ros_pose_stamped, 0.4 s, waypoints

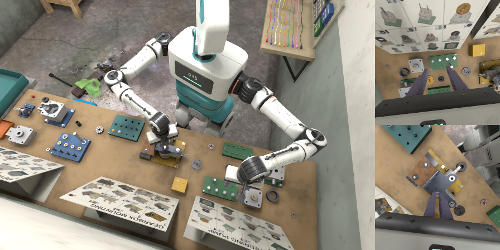R 410 27 119, 0 0 -100, -84 55 0, 11. L 400 400 212, 0 0 -100, 35 -94 0, 60. Base. Camera 674 333 1090, -39 -26 -88, -59 81 2
right_pose: {position: {x: 0.4103, y: 0.0271, z: 0.1195}, orientation: {x: -0.475, y: 0.880, z: 0.000, w: 0.001}}
right_gripper: {position: 0.0110}
left_pose: {position: {x: 0.4001, y: 0.4002, z: 0.2123}, orientation: {x: 0.984, y: 0.177, z: 0.001, w: 0.000}}
left_gripper: {position: 0.0600}
base: {forward: 0.0000, left: 0.0000, turn_left: 0.000}

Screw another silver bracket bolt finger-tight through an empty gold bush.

right_pose: {position: {x: 0.4105, y: 0.0275, z: 0.1164}, orientation: {x: -0.426, y: 0.905, z: 0.000, w: 0.001}}
right_gripper: {position: 0.0000}
left_pose: {position: {x: 0.3996, y: 0.4003, z: 0.2126}, orientation: {x: 0.985, y: 0.172, z: 0.000, w: 0.001}}
